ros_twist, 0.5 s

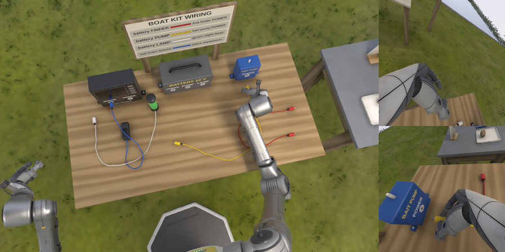R 674 -500 52, 67 30 -68, -9 -87 -48, 1, tips 18 37 121, 19 61 123, 7 49 68, -11 47 60. L 605 417 238, 72 -49 -50, -22 -84 50, 16, tips 16 -28 122, 18 -73 124, 7 -47 80, -11 -43 72. Base. Camera 288 -77 1257, 25 -9 -97, -33 -94 0

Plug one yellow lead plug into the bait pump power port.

right_twist: {linear: {x: 0.046, y: -0.037, z: -0.025}, angular: {x: 0.05, y: 0.05, z: -0.09}}
right_gripper: {position: 0.000}
right_thumb: {thumb_x: 0.000, thumb_y: 0.000, thumb_z: 0.000}
right_index: {index_x: 0.000, index_y: 0.000, index_z: 0.000}
right_middle: {middle_x: 0.000, middle_y: 0.000, middle_z: 0.000}
right_ring: {ring_x: 0.000, ring_y: 0.000, ring_z: 0.000}
left_twist: {linear: {x: 0.000, y: -0.001, z: 0.000}, angular: {x: 0.00, y: 0.00, z: 0.00}}
left_gripper: {position: 0.016}
left_thumb: {thumb_x: 0.000, thumb_y: 0.000, thumb_z: 0.000}
left_index: {index_x: 0.000, index_y: 0.000, index_z: 0.000}
left_middle: {middle_x: 0.000, middle_y: 0.000, middle_z: 0.000}
left_ring: {ring_x: 0.000, ring_y: 0.000, ring_z: 0.000}
cmd_vel: {linear: {x: 0.000, y: 0.000}, angular: {z: 0.000}}
